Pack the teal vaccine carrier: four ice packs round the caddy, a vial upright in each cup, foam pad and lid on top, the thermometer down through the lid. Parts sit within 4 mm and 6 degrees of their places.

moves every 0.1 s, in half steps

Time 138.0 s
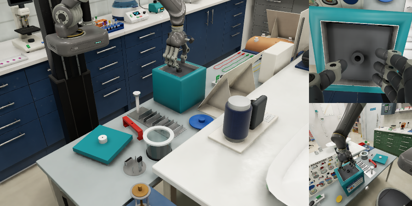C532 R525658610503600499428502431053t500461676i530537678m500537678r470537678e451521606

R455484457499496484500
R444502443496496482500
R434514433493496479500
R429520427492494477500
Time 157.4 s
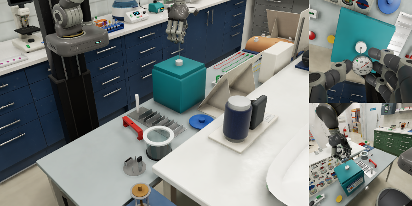C532 R527626614499600499447499415038t500472676i530523677m500533679r470523677e440517588

R499514499t500506498m500489497
R501510499t500505499i500501500r500501500
R500508500t500504499m500490497
Ri500502501m500490498r500502500
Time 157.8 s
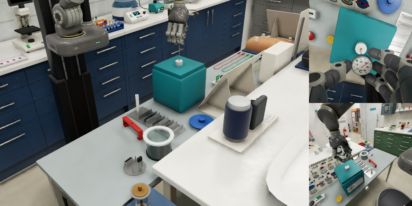C532 R527629613499600499447499415038t500471676i530523677m500533679r470524677e441518588

R499502499
R499500499m500489497
Rt500506498r500499500
R500500500r500499500
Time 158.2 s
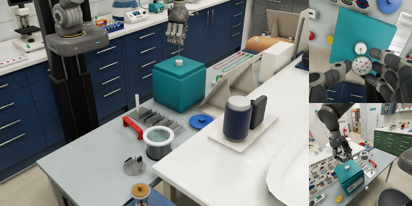C532 R527629613499600499447499415038t500471676i530525678m500532679r470525677e441518588

R500510500t500507498i500499499
R499524501
R499538501t500508498m500489497
R500550500r500499500
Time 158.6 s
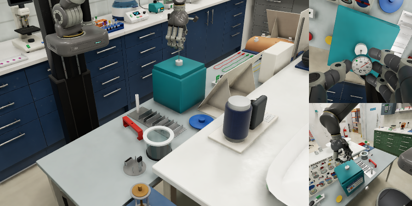C532 R527635613499600499447499415038t500471676i530523677m500532679r470524677e443520587

R501558501m500488497e524526488
R501560501
R499556501
R499548501
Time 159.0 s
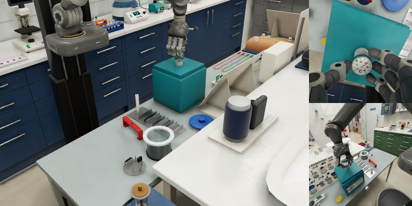C532 R527648614499600499447498415038t500471676i530523677m500532679r470523677e449526585

R499536501
R497528500m500489497
R500516500
R500508500
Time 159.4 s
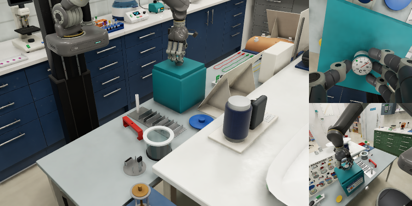C532 R527654614499600499447498415038t500471676i530523677m500532679r470523677e451528585

R500504500
hold
Rt500507499m500489498r500501500
hold
Rt500505499m500492498
R499500499t500502499m500497499r500499500
R499498499t500499500i500501500m500501500r500501500
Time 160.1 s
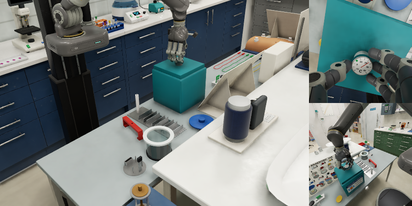C532 R527654614499600499447499415039t500471676i530523677m500533679r470524677e451528585

Rt500498500i500502500m500502500r500502500
Rt500497500i500504500m500503500r500504500
Rt500495500i500505500m500504500r500505500
Rt500489500i500513501m500509500r500513501
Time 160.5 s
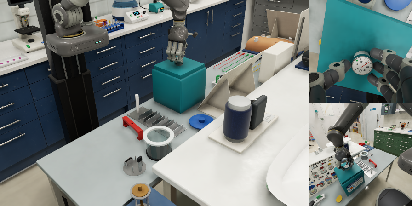C532 R527654614499600499447499415047t500467676i530528677m500537679r470528677e451528585

Rm500505499
Ri500509501m500501499
Rr500504500
R500496500i500502500r500502500
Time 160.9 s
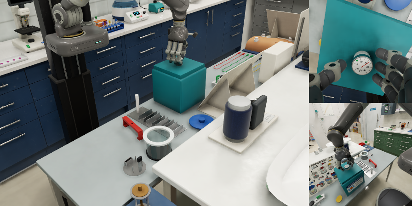C532 R527654614499600499447499415058t500459676i530538678m500540678r470538678e451528585

R500484500
R497468500499500499500i500501500r500501500
R487456501497500494500e469468502
R475450503494500489500
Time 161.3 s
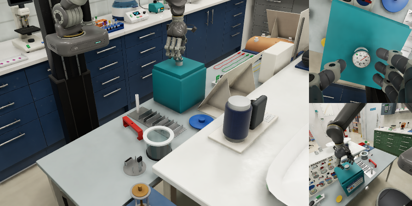C532 R525646614503600497447499415058t500458676i530539678m500540678r470539678e447524586

R455450502488500479500
R439454504483500472500e410418543
R432458505482500470500e405424551
R432462502482500470500
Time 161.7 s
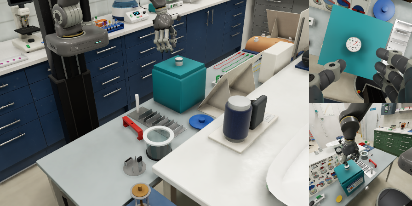C532 R513636614524596485447500415058t500458676i530539678m500540678r470539678e429508595

R441468502485498473500
R449474505488500479500
R465488501490500487500e454476556
R482498498492500494500e477488551
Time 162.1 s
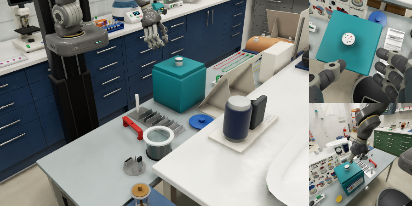C532 R503632615537590477447500415058t500458676i530539678m500540678r470539678e413498610

R490496501494500497500e482492545
R491490503499500496500e477492539
R493488501500500494500e478494527
hold
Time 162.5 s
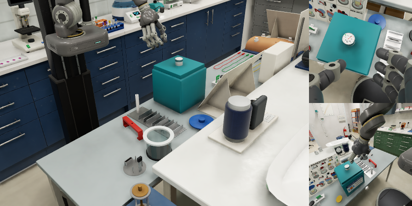C532 R502630615541588475448500415058t500458676i530539678m500540678r470539678e409496618

hold
hold
hold
hold
